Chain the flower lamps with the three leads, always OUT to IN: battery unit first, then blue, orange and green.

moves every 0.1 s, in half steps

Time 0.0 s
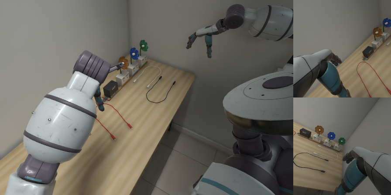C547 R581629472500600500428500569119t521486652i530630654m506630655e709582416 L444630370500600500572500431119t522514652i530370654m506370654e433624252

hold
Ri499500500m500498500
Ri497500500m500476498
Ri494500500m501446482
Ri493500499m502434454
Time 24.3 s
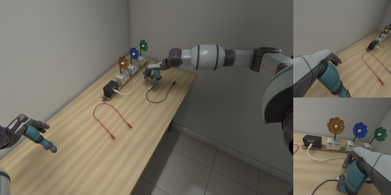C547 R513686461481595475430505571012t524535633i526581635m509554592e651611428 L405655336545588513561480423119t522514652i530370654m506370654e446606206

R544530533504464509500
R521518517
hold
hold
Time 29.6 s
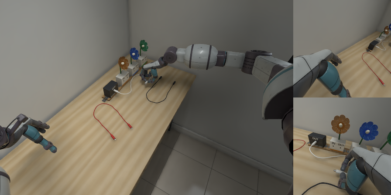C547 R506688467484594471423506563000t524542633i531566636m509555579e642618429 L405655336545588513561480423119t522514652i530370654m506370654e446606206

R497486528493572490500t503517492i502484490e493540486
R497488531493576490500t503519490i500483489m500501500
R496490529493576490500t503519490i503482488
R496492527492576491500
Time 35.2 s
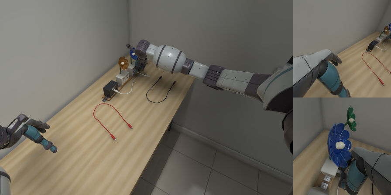C547 R488688492464593489550530581000t522543633i527567636m509556578e596639421 L405655336545588513561480423119t522514652i530370654m506370654e446606206

R489500505t504518491
R492500503
R496500501
R498500501
R502500499
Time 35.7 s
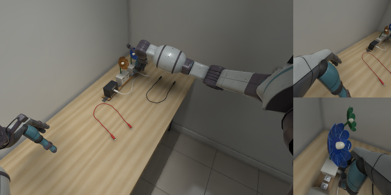C547 R489688492464592489550530582000t522543633i527567636m509556578e597639422 L405655336545588513561480423119t522514652i530370654m506370654e446606206

hold
R500500500
Rt503515493i503485490
Rt503512494i503487492m500500499
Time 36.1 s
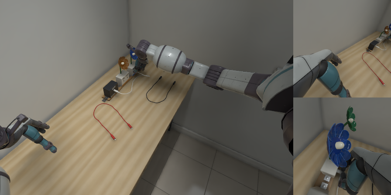C547 R489688491464592489550530581000t523543633i528567636m509556578e597639422 L405655336545588513561480423119t522514652i530370654m506370654e446606206

Rt502508496i502491494
Rt501504498i501495497
Rt500501500i501500500m500500501
R498500501t499500500i500501500m500500501
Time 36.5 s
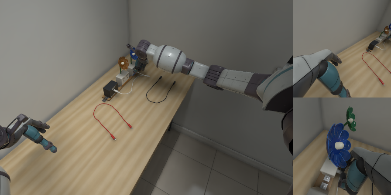C547 R489688492464592489550530581000t523542633i528568637m509556578e597639422 L405655336545588513561480423119t522514652i530370654m506370654e446606206

Rt500499500
Ri499501500
Rt500498500
Rt500494500i499505500m500500501
Rt501492500i499513498m500499506
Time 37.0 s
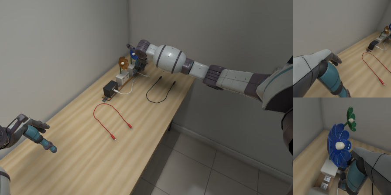C547 R489688492464592488550530581003t523540633i527570637m509556579e597639422 L405655336545588513561480423119t522514652i530370654m506370654e446606206

Rt501491501i498513498m500500507
Rt501496500i499508499m500500507
Rt501500500i500502500m500500507
Rm500499506
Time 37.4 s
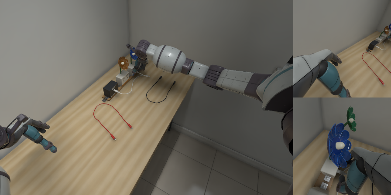C547 R489688492464593488550530581016t524533633i526582635m509555588e597639422 L405655336545588513561480423119t522514652i530370654m506370654e446606206

Rt500502500i500499500m500499505e492516488
Re481538472
R499502498e471552459
Rt500501500e466552456
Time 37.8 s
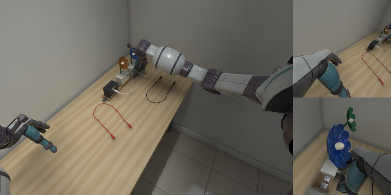C547 R489688492464592488550530581013t524535633i526581635m509554592e594645417 L405655336545588513561480423119t522514652i530370654m506370654e446606206

R499502498e462548453
Re460544450
Re455542451
R499502498e452538450
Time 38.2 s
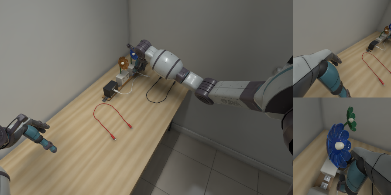C547 R489687492463592488550530581012t524535633i526581635m509554592e586654408 L405655336545588513561480423119t522514652i530370654m506370654e446606206

Re449536448
Re446530447
R499502498e443526447
Re441522448
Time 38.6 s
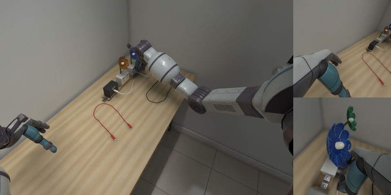C547 R489688492463592488550530581012t524536633i526581635m509554592e576660398 L404655336545588513561480423119t522514652i530370654m506370654e446606206

Re439518447
Re437512448
Re435506449
R503494498e445502457
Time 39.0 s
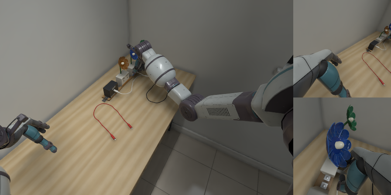C547 R489688492463592488550530581012t524536633i526581635m509554592e563663388 L405655336545588513561480423119t522514652i530370654m506370654e446606206

R515480497e472502476
R530466495e500506493
R542464491
R549472484500504500500
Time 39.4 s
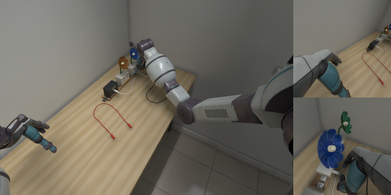C547 R494683491463592489550529581012t524536633i526581635m509554592e562664384 L404655336545588513561480423119t522514652i530370654m506370654e446606206

R552480480502510499500
R549482480502524496500
R546482482507546493500
R541480485511566491500
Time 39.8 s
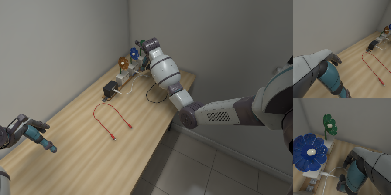C547 R504678487464593498563526573012t524536633i526581635m509554592e564668380 L405655336545588513561480423119t522514652i530370654m506370654e446606206

R539486486512574489500
R537490487511576488500
R538496489509576484500
R537500490508578483500e458474506
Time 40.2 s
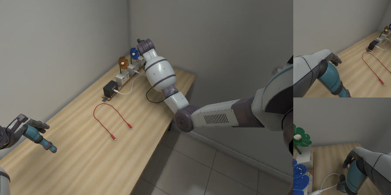C547 R513676486475594521593517533012t524536633i526581635m509554592e557667375 L405655336545588513561480423119t522514652i530370654m506370654e446606206

R536504493505578482500e448464508
R536508493505578482500e419448494
R533510495502576482500e395428486
R528516491501568483500e396418492
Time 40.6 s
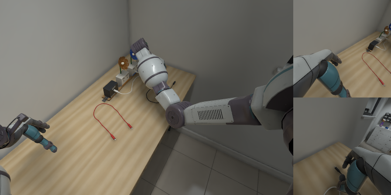C547 R522678485498595532598508482012t524536633i526581635m509554592e543658374 L405655336545588513561480423119t522514652i530370654m506370654e446606206

R522516493499558484500e420424505
R516514494498542487500e446438512
R508508497499522491500e471464510
hold
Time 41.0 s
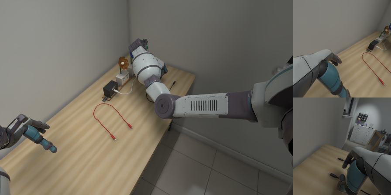C547 R526681484515595529588500453012t524536633i526581635m509554592e531646375 L404655336545588513561480423119t522514652i530370654m506370654e446606206

hold
R498498501500500500500
R499500503
R504516507
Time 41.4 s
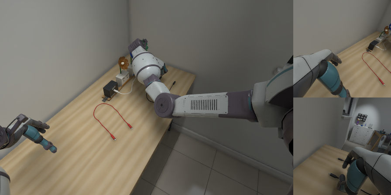C547 R526680484515595529588500453012t524536633i526581635m509554592e531646376 L404655336545588513561480423119t522514652i530370654m506370654e446606206

R512534511
R518550517
R518556519
R517554518
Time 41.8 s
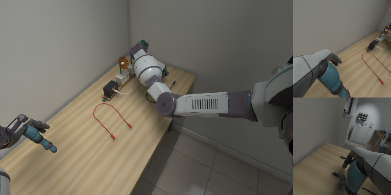C547 R529689487516595528588500453012t524536633i526581635m509554592e534647378 L405655336545588513561480423119t522514652i530370654m506370654e446606206

R513546513
R508536509
R504526502
R501522502
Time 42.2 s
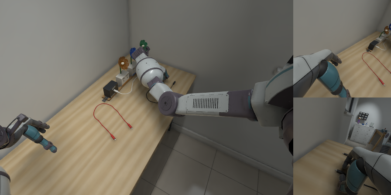C547 R531697489516595528588500453012t524536633i526581635m509554592e536648380 L405655336545588513561480423119t522514652i530370654m506370654e446606206

R500520500
R500514500
R500506500
hold
hold
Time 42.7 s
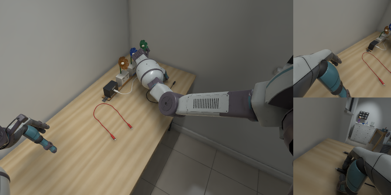C547 R531699489515595529588500453012t524536633i526581635m509554592e537649380 L405655336545588513561480423119t522514652i530370654m506370654e446606206

Rt499501500i500498500
R500502500t500503500i501496500
Rt500503501i501495501
Rt500503501i501496501
Ri500495500
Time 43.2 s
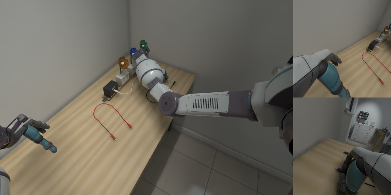C547 R531699489515595529588500453007t525538633i527576636m509554592e537649380 L405655336545588513561480423119t522514652i530370654m506370654e446606206

Rt499502500i500495500
Rt499503500i500495500
Rt500503500i501495500
Rt500504501i501495500
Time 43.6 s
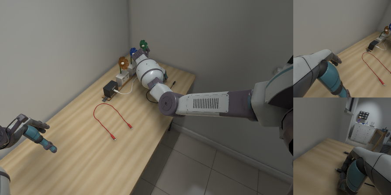C547 R531699489515595529588500453001t524541633i527570636m509554592e537649380 L405655336545588513561480423119t522514652i530370654m506370654e446606206

Rt500499500i500499499
Rt500505497i501494496m500500499
Rt501512494i502488492m500499496
Rt502517492i504484490
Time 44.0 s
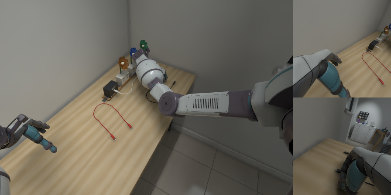C547 R531699489515595529588500453000t524543632i528568634m509554591e537649380 L405655336545588513561480423119t522514652i530370654m506370654e446606206

Ri503486491m500500496
R502498499t502516493i503486492m500500496
R502492499t501511496i502489495m500500496
R500476500t500507498i501493497m500500496
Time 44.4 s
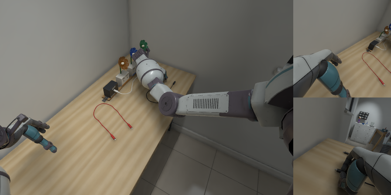C547 R531699489515595528588500453000t524544632i527568635m509554586e537649380 L405655336545588513561480423119t522514652i530370654m506370654e446606206

R498460501501496502500m500500496
R492452503501484504500t501507497m500500496
R488458501500468507500m500500496
R481464501501450509500
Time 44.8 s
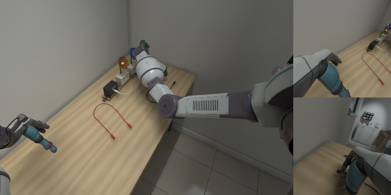C547 R530690490509595530593503463000t524543633i527568635m509554581e536650376 L405655336545588513561480423119t522514652i530370654m506370654e446606206

R478472503501438512500t502508496i502492496m500501498
R472480504499432513500t502510495i502490495m500502499
R473484506497430514500t502512494i502488493
R473492506497430514500t502514493i502487492
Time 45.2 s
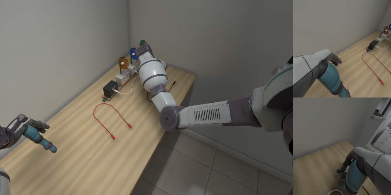C547 R523686490488595528599510507000t524543633i527568635m509556579e538659366 L405655336545588513561480423119t522514652i530370654m506370654e446606206

R474494508497430514500t502516492i503486491
R472496509494430513500t503517491i504484490
R471496510493430514500
R469502511490430514500i503484490
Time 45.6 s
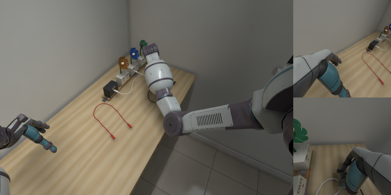C547 R517684491470594514584519551000t524544633i527568635m509556579e543664364 L405655336545588513561480423119t522514652i530370654m506370654e446606206

R469508511489430512500
R466512513489436509500
R463516517491446508500
R458516520494464506500
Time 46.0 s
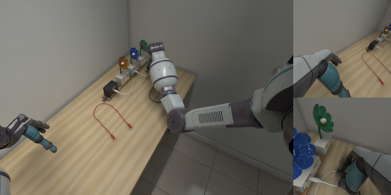C547 R510686492464593492553527580000t524544633i527568635m509556579e548664369 L405655336545588513561480423119t522514652i530370654m506370654e446606206

R459514522496482505500
R471508514498494504500
hold
R498500501501500502500
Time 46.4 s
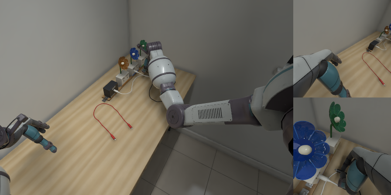C547 R504688495463592487546530584000t524544633i527568635m509556579e547662374 L404655336545588513561480423119t522514652i530370654m506370654e446606206

Rt503513493i503487492m500500499
Rt502509496i502491495m500500498
R496500505500502500500t501507497i501493496m500500499
R486498512500504500500
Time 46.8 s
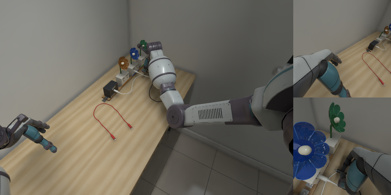C547 R504688495463592488546530584000t525543633i527568636m509556577e547662373 L405655336545588513561480423119t522514652i530370654m506370654e446606206

R479496516500506500500m500500501
R481496518500508500500
R489498512
R494496506502504499500
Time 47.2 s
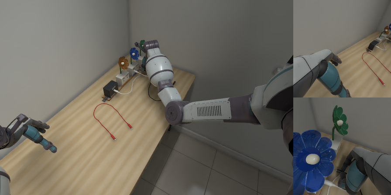C547 R500687499462592489549530582000t524543633i527568636m509556578e545658376 L404655336545588513561480423119t522514652i530370654m506370654e446606206

hold
hold
hold
R495502503
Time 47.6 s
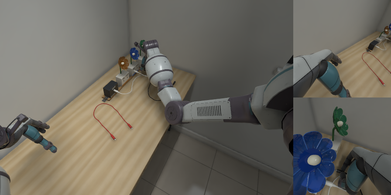C547 R500687499463592490550529581000t524543633i527568636m509556578e545658376 L405655336545588513561480423119t522514652i530370654m506370654e446606206

R489502505500502500500
R486500507
R486498507
R490500507
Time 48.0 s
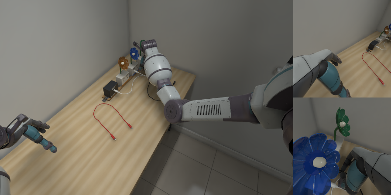C547 R498687500463592490551529581000t524543633i527568636m509556578e544657377 L404655336545588513561480423119t522514652i530370654m506370654e446606206

R491500504
R492500503
R492498503
R493500504
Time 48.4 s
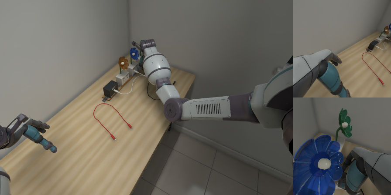C547 R496687501463592490551529581000t524543633i527568636m509556578e543656378 L405655336545588513561480423119t522514652i530370654m506370654e446606206

R492500503
R492500503t502509495i502491495
R491500501t503511495i502489494
R491502501t503513494i502487493
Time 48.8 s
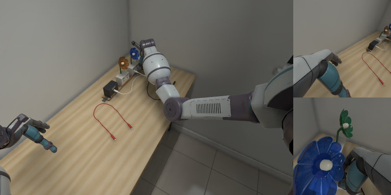C547 R496687501463592490551529581000t524544633i527568636m509556578e543655379 L405655336545588513561480423119t522514652i530370654m506370654e446606206

R489502502t503514493i503486492
Rt504516491i504484490
R491500504t504517491
hold
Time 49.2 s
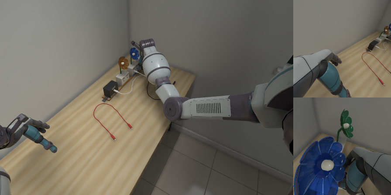C547 R495687501462592490551529581000t524544632i527568636m509556578e543655379 L405655336545588513561480423119t522514652i530370654m506370654e446606206

R489502502
R489502502
R488502503
hold
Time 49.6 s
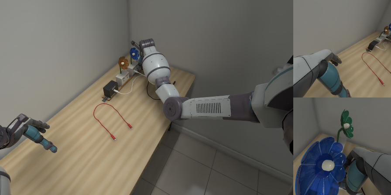C547 R495687502462592490551529581000t523544632i527568636m509556578e543654379 L405655336545588513561480423119t522514652i530370654m506370654e446606206

R486502504
hold
R488502503
R489500502
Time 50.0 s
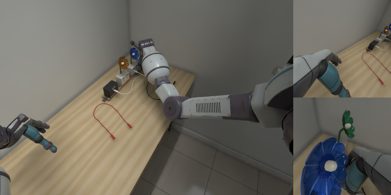C547 R494687502462592490551529581000t523544632i527568636m509556578e542654380 L405655336545588513561480423119t522514652i530370654m506370654e446606206

R488500503
hold
R486500504
R484500506
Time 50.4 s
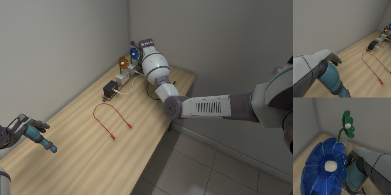C547 R494687502462592490551529581000t523544632i527568636m509556578e542654380 L405655336545588513561480423119t522514652i530370654m506370654e446606206

Rt504516492i504483489
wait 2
R489500502
R494500502
R497500499
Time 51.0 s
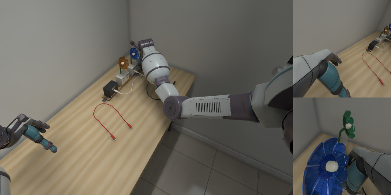C547 R493687502462592490551529581000t522544632i527568636m509556578e542654380 L405655336545588513561480423119t522514652i530370654m506370654e446606206

R500500500
R500500500
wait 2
Rt502508496i502491495
Rt499500500i500499500
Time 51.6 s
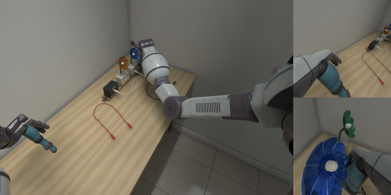C547 R494687502462592490551529581000t523544632i527568636m509556578e542654380 L405655336545588513561480423119t522514652i530370654m506370654e446606206

R497500499t500499500i500501500
hold
R497500499t500499500i500501500
Rt500498500i500501500
Rt500495500i499505500m500500501
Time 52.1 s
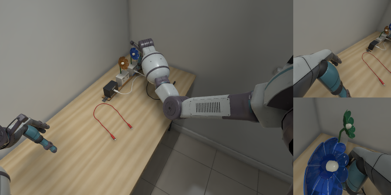C547 R493687502462592490551529581000t522542632i527571636m509556578e542654380 L405655336545588513561480423119t522514652i530370654m506370654e446606206

Rt501491501i499512499m500499506
Ri498513498m500499507
Ri499507499m500500507
Rt501499500i500501500m500500507
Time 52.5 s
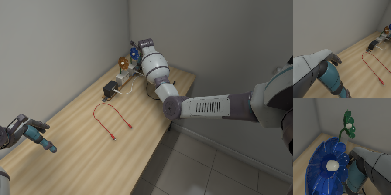C547 R493687502463592490551529581015t523534633i526583635m509555585e542654380 L405655336545588513561480423119t522514652i530370654m506370654e446606206

R507492500m499500507
R519476499i500498500m499499505
R529466497i500499500
R537468490t500501500m500500501
